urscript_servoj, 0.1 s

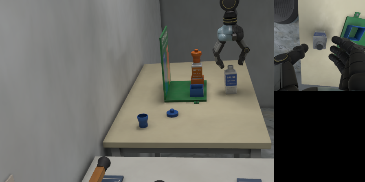R joints 7 42 9 115 -15 24 -13, 644 0 956, -1 0 -100, 90 44 -1, 64, tips 0 -45 176, 30 43 178, 0 43 178, -30 42 178. Torso joints 659. Base. Camera 141 1547 1465, 52 -77 -36, -85 -52 -10
servoj([0.1297, 0.7410, 0.1583, 2.0061, -0.2610, 0.4204, -0.2233])
rq_move(147)
set_thumb([0.000, -0.045, 0.176])
set_index([0.030, 0.043, 0.178])
set_middle([0.000, 0.043, 0.178])
set_ring([-0.030, 0.042, 0.178])
set_torso([0.659])
set_base([0.000, 0.000, 0.0000])

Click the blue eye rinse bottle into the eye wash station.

servoj([0.1118, 0.8016, 0.1356, 1.9910, -0.2722, 0.3757, -0.2130])
rq_move(162)
set_thumb([0.000, -0.036, 0.175])
set_index([0.030, 0.039, 0.178])
set_middle([0.000, 0.039, 0.178])
set_ring([-0.030, 0.038, 0.178])
set_base([0.000, 0.000, 0.0002])
